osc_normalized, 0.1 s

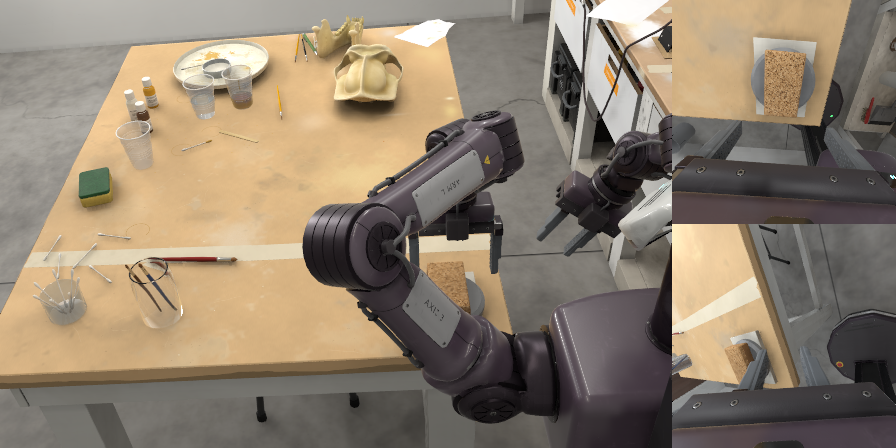R 377 66 103, 13 49 -86, -22 -83 -50, 42. L 297 244 132, -13 0 -99, -1 -100 0, 110. Camera -561 350 941, 77 6 -64, 1 -100 -9

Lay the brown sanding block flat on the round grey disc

[0.000, 0.000, 0.000, 0.000, 0.000, 0.000, 0.23, -0.011, 0.001, 0.000, 0.000, 0.000, 0.000, -1.00]
